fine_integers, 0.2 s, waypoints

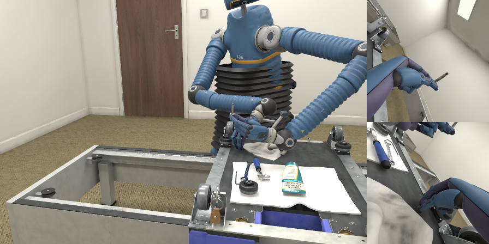R 508 457 19, 33 -2 -94, 94 -7 33, 4, tips 15 32 144, 24 49 142, 7 52 142, -8 33 66. L 628 547 202, 39 -83 40, -90 -43 -2, 0, tips 17 -32 144, 14 -52 143, 7 -36 66, -10 -36 57. Camera 1417 1496 517, -49 -83 -27, -86 51 -2
50773,45679,1856,21055,19619,3366,358,1470,3201,14387,2351,4872,14193,650,5247,14224,-849,3252,6589,62831,54669,20214,11392,-7408,17579,0,1674,-3168,14444,1421,-5237,14258,653,-3633,6642,-958,-3605,5717

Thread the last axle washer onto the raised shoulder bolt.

50807,45688,1749,21050,19622,3364,231,1499,3218,14400,2341,4830,14176,647,5074,14192,-848,3256,6670,62836,54660,20187,11396,-7406,17576,0,1474,-5368,14144,1821,-2837,13058,737,-3613,6609,-956,-3609,5710
